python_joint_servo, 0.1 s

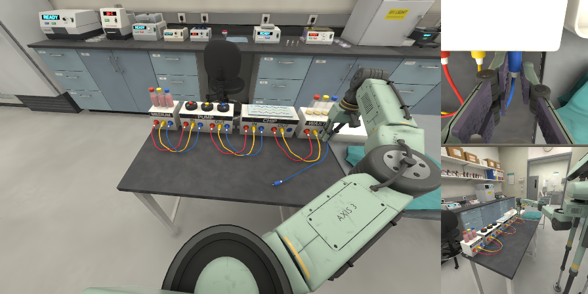R joints 63 100 -90 49 97 -96 -14, 755 -423 62, 0 0 -100, -1 -100 0, 12. Torso joints 581. Base. Head 5 47. Camera 235 7 510, 68 6 -73, 9 -100 0
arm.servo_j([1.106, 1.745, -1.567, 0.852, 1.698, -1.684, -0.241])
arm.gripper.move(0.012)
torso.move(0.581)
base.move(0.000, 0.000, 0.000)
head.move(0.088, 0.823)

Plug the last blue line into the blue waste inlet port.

arm.servo_j([1.066, 1.742, -1.568, 0.788, 1.689, -1.689, -0.287])
arm.gripper.move(0.000)
